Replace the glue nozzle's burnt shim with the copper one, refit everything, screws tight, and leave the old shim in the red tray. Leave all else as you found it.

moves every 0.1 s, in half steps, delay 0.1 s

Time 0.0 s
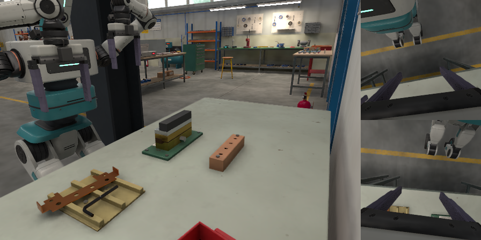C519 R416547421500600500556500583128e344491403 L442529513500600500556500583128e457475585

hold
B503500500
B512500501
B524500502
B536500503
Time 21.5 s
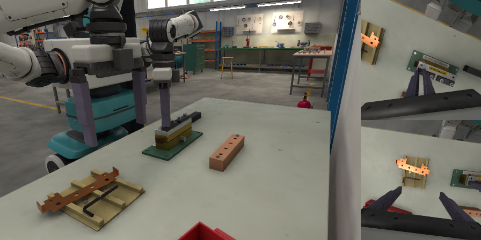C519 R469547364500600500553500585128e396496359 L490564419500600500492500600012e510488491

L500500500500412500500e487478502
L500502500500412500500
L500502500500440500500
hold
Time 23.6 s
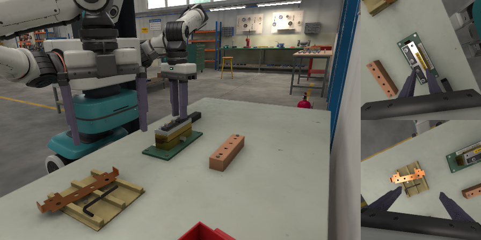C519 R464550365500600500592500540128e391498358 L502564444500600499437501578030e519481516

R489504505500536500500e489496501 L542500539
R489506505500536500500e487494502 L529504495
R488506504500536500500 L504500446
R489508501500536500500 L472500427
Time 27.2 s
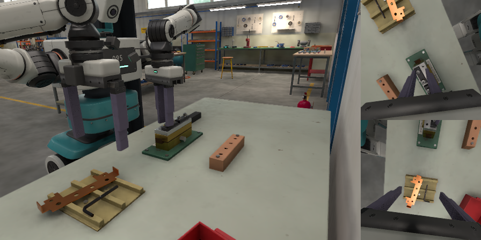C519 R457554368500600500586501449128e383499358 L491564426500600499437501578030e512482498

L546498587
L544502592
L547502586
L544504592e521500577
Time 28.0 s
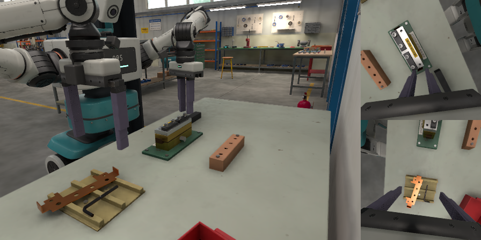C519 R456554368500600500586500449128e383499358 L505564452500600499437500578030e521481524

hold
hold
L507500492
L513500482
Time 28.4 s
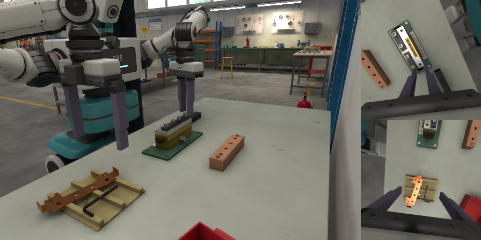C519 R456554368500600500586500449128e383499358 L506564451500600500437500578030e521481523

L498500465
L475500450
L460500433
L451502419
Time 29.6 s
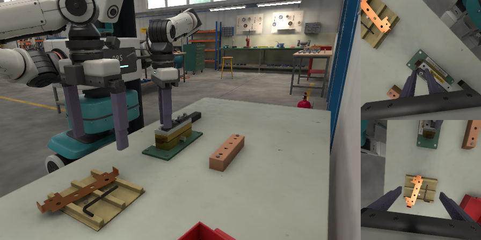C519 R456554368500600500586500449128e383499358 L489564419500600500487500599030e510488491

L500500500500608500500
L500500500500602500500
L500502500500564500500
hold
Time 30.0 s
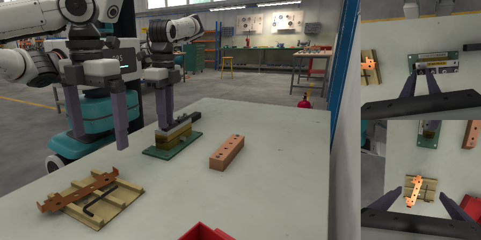C519 R456554368500600500586500449128e383500358 L490564419500600500553500585030e512492490

hold
hold
L500500500500500500470
hold
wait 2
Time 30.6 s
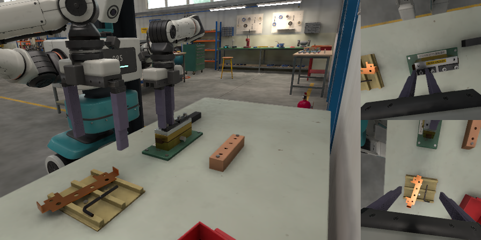C519 R456554368500600500586500449128e383500358 L489564419500600500554500584024e512492490

hold
hold
L500500500500486500500
L500500500500462500500
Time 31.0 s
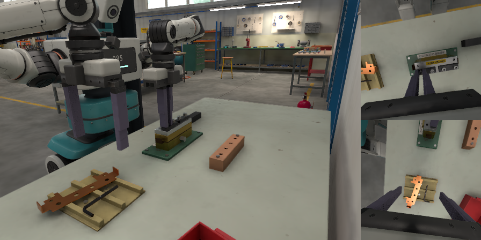C519 R456554368500600500586500449128e383500358 L490564419500600500552500585012e512492490

L499500498500446500500
L499500498500440500500e491482500
L499500498500440500500
L499500498500442500500
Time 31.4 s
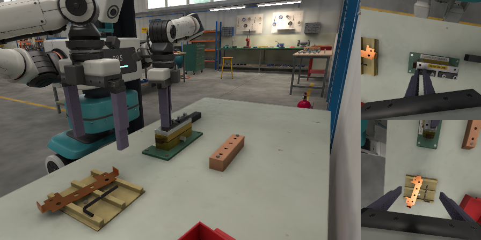C519 R456554368500600500586500449128e383499358 L490564419500600500514500599012e511489491

L499500498500442500500
L499500498500440500500
L499500498500440500500
L499500498500442500500
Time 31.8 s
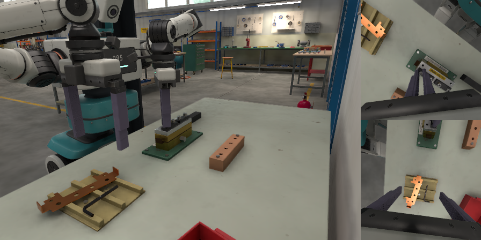C519 R456554368500600500586500449128e383499358 L490564419500600500469500595012e509487490

L499500498498454501500
L499500498498478501500
hold
hold
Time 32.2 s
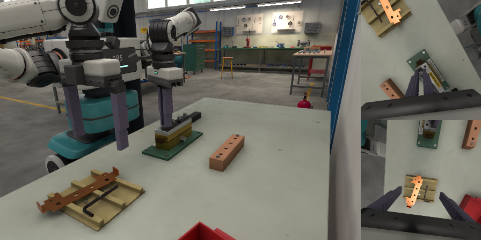C519 R456554368500600500586500449128e383499358 L490564419500600500445500583012e509486491

L499500498500500500518
hold
hold
L500500500
L496500500
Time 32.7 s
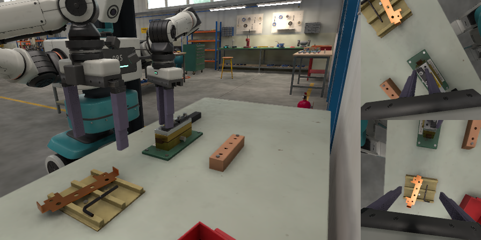C519 R456554368500600500586500449128e383499358 L489564419500600500445500583030e509486490

L477500489e484494486
L463498485
L490498521
L531500563
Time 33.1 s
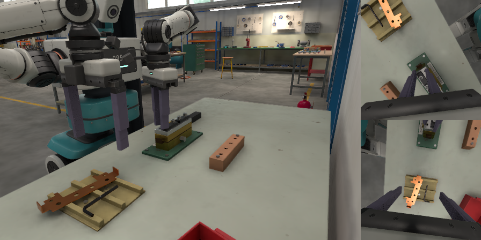C519 R456554368500600500586500449128e383499358 L484564417500600500445500583030e507484490

L553500583
L548502601
L545502598e538490584
L545504603e532492587
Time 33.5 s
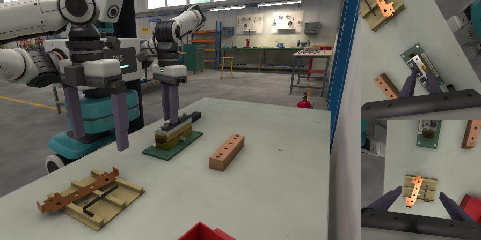C519 R456554368500600500586501449128e383499358 L496563432501600496444504583033e517482508

L547498595e529498589
L543506599e523506578
L546500539
L529504490
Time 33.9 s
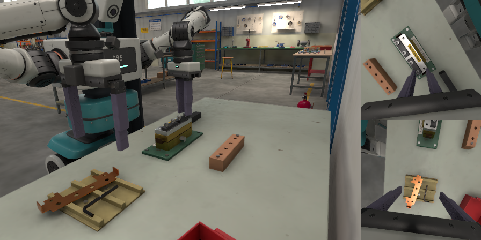C519 R456554368500600500586500449128e383499358 L506564450500600498445502583030e522483523

L500500437
L467502420
L452500417
L455496402e460500415
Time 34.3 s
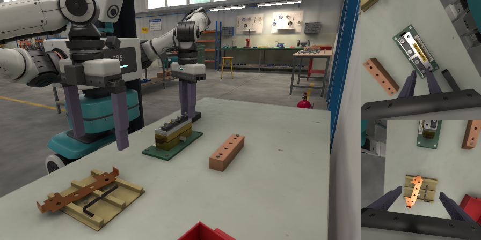C519 R456553369500600500586500449128e383499358 L503564440499600503445497583034e518484507

L454500404
L455498397492500497500
L452504408
L459498404
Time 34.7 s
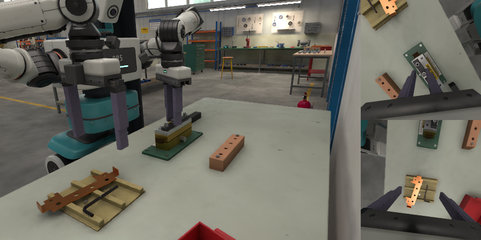C519 R456553368500600500586500449128e383499358 L492564419499600502445498584030e507487488

L454502462
L472498512
L503500564
L536498581e547474577
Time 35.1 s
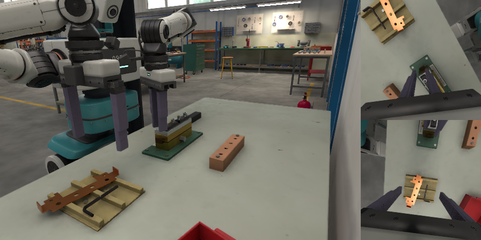C519 R456554368500600500586500449128e383500358 L484564417500600501445499584030e507485489

L550500582e548480583
L546504600e545488585
L546502598
L546502605
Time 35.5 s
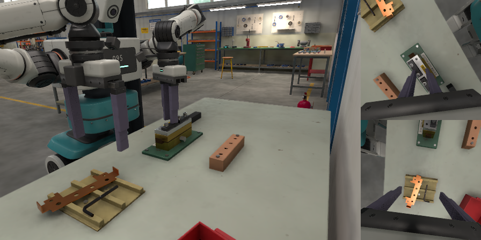C519 R456554368500600500586501449128e383500358 L496563432501600497445503583032e517482508

L548498592
L539504601
L527500563
L501506542
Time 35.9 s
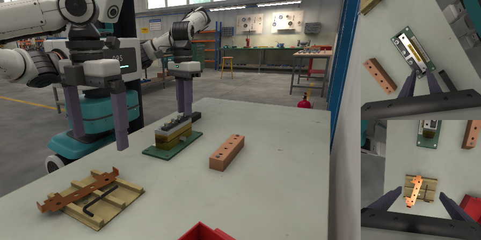C519 R457554368500600500586501449128e383500358 L506564450500600498445502583030e522483525

hold
hold
hold
hold
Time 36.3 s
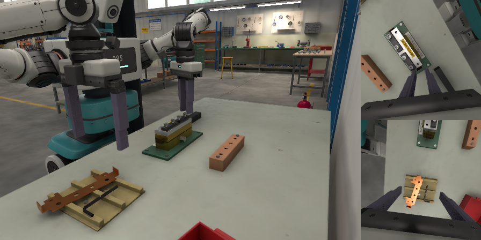C519 R456554368500600500586500449128e383500358 L506564453500600500445500584030e522483525

L518500478e496500479
L529500450e495504458
L502502432e488504435
L467500420
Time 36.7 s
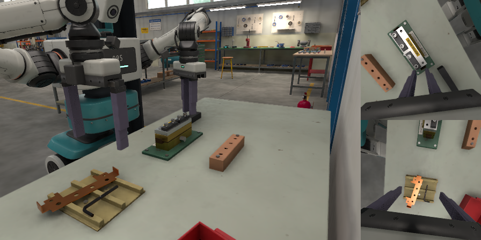C519 R456554368500600500586500449128e383499358 L509564446499600500445499583030e521483516

L452500417
L454496400
L454500404
L455496397
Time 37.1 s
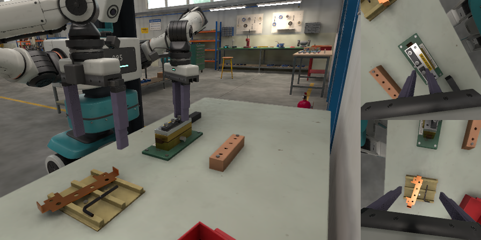C519 R456554368500600500586500449128e383499358 L498564430499600504445496584032e513485497

L452502408
L459498404e446510433
L454502462
L473498513
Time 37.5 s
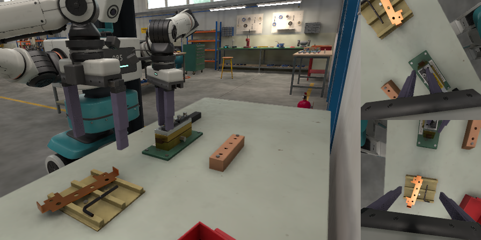C519 R456554368500600500586500449128e383499358 L487564412499600502445498584030e504487484

L494500550
L519498555
L530500552
L532500551
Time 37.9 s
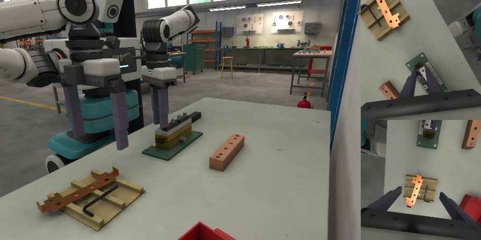C519 R456554368500600500586500449128e383499358 L488564421500600498445502584032e510484494

L526502516
L517502471
L505500444
L487502451
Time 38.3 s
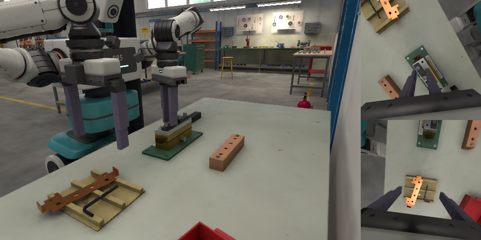C519 R456554368500600500586500449128e383499358 L493564419500600500445500583030e509487491

L476500452
L477498449e466502463
L476498479
L472502530
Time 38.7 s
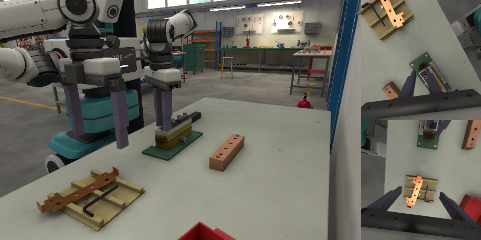C519 R456554368500600500586500449128e383499358 L487564411500600501445499583030e504487484

L491498554
L518498554
L530500552
L532502551
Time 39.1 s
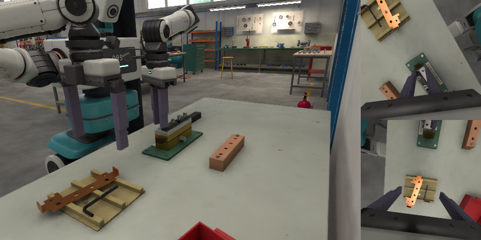C519 R456554368500600500586500449128e383499358 L488564421500600498445502584032e510484494

L525502514
L517502471
L505500444
L487502451
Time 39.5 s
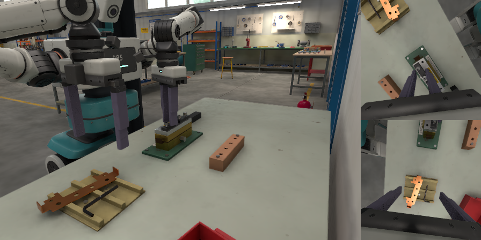C519 R456554368500600500586500449128e383499358 L493564419500600500445500583030e509487491

L474500453
L475500450
L478500482
L471502537e509474527
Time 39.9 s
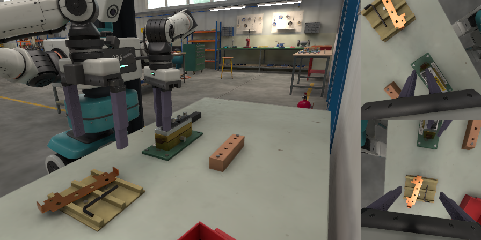C519 R456554368500600500586500449128e383499358 L487564411500600501445499583030e504488484

L500496567
L533498580
L550500582
L544502597
